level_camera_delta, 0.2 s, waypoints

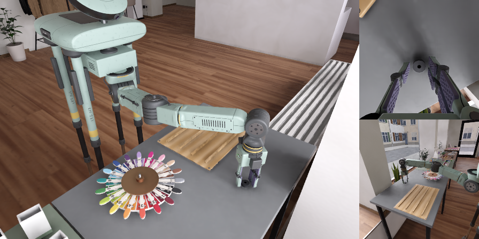R 230 669 617, 0 100 0, 98 0 18, 39. Base. Camera 690, 0 55 83, 100 1 0

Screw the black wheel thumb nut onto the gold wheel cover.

R500504500500501500500 B500500500
